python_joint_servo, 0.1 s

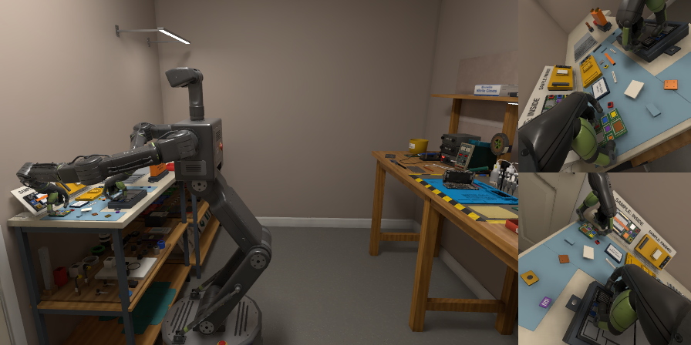R joints 90 6 -106 111 -130 89 -67, 404 57 26, -1 0 -100, 100 -4 -1, 15, tips 18 26 107, 18 68 109, 6 44 64, -10 43 56, -22 41 52. L joints 77 28 -81 47 116 -75 -79, 593 171 19, 0 -1 -100, 1 100 -1, 37, tips 15 -11 113, 15 -82 113, 6 -43 74, -10 -41 66, -21 -39 59. Torso joints 429. Base. Camera -300 1425 518, 4 -97 -25, -100 -4 -1
right.servo_j([1.573, 0.105, -1.844, 1.943, -2.270, 1.546, -1.163])
right.gripper.move(0.015)
right.move_thumb(0.018, 0.026, 0.107)
right.move_index(0.018, 0.068, 0.109)
right.move_middle(0.006, 0.044, 0.064)
right.move_ring(-0.010, 0.043, 0.056)
right.move_little(-0.022, 0.041, 0.052)
left.servo_j([1.351, 0.490, -1.406, 0.824, 2.029, -1.309, -1.375])
left.gripper.move(0.037)
left.move_thumb(0.015, -0.011, 0.113)
left.move_index(0.015, -0.082, 0.113)
left.move_middle(0.006, -0.043, 0.074)
left.move_ring(-0.010, -0.041, 0.066)
left.move_little(-0.021, -0.039, 0.059)
torso.move(0.429)
base.move(0.000, 0.000, 0.000)

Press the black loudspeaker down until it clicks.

right.servo_j([1.574, 0.105, -1.842, 1.944, -2.269, 1.547, -1.163])
right.move_index(0.018, 0.067, 0.109)
right.move_middle(0.006, 0.044, 0.065)
right.move_ring(-0.010, 0.042, 0.057)
left.gripper.move(0.038)
left.move_thumb(0.016, -0.011, 0.113)
left.move_ring(-0.010, -0.040, 0.065)
